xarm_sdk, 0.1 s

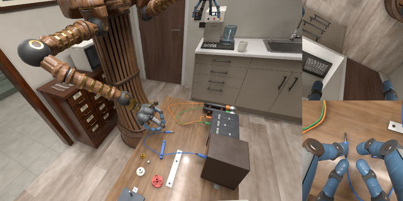R 632 -355 99, 57 35 -74, -6 -88 -47, 26, tips 0 -23 179, 23 0 179, 0 23 179, -23 0 178. L 469 567 528, 0 0 -100, 0 -100 0, 195, tips 0 110 179, 110 0 179, 0 -110 179, -110 0 179. Base. Camera 985 -787 754, -53 56 -63, 77 62 -10
right.set_servo_cartesian([632.0, -355.3, 99.3, -147.7, -28.7, -20.9])
right.set_gripper_position(115)
right.move_thumb(0.0, -23.3, 178.7)
right.move_index(23.2, -0.2, 179.0)
right.move_middle(-0.2, 22.7, 178.7)
right.move_ring(-23.1, -0.1, 178.5)
left.set_servo_cartesian([468.8, 567.2, 528.2, -179.9, 0.1, 0.0])
left.set_gripper_position(850)
left.move_thumb(0.0, 109.8, 178.8)
left.move_index(109.9, 0.0, 178.8)
left.move_middle(0.0, -109.9, 178.8)
left.move_ring(-109.9, 0.0, 178.8)
base.move(0.0, 0.0, 0.0)

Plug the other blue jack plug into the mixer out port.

right.set_servo_cartesian([606.4, -351.5, 94.2, -147.6, -28.0, -18.4])
right.set_gripper_position(118)
right.move_thumb(0.0, -23.7, 179.0)
right.move_index(23.9, -0.2, 178.8)
right.move_middle(-0.5, 23.1, 178.7)
right.move_ring(-23.5, 0.0, 178.7)
left.set_servo_cartesian([469.2, 567.0, 528.0, -180.0, 0.0, 0.0])
base.move(0.2, 0.0, 0.0)
